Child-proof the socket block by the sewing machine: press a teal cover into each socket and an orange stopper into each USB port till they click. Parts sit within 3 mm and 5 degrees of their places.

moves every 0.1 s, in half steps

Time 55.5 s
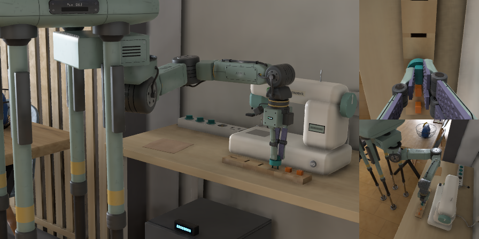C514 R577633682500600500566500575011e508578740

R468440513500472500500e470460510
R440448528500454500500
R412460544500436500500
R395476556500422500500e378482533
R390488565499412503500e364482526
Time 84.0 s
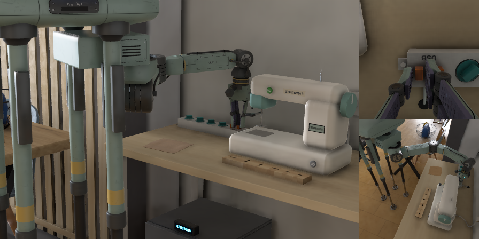C514 R559635787500600500424500565018e478579748

R499460496502500499540e500474500
R494440491502500499540e493462498
R486430482500500500540e484458498
R477428468498500501537
R470438456
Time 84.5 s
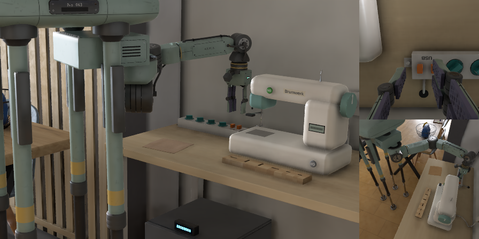C514 R556619782500600500424500565044e475570747

R465452449
R467470455
R473482464
R484492476
R494498490
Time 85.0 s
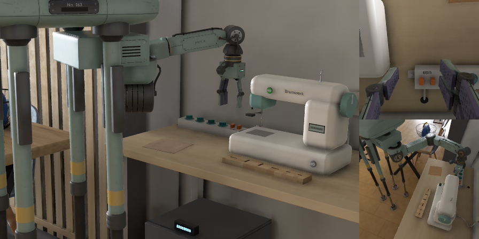C514 R549612773500600500424500565060e465567747

hold
hold
R500500500
hold
hold
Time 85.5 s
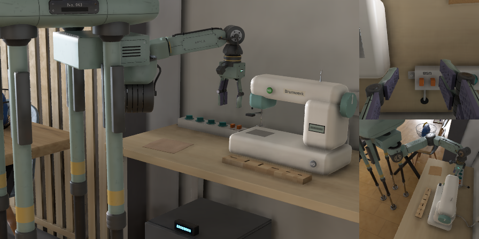C514 R549613773500600500424500565060e464567747

hold
hold
hold
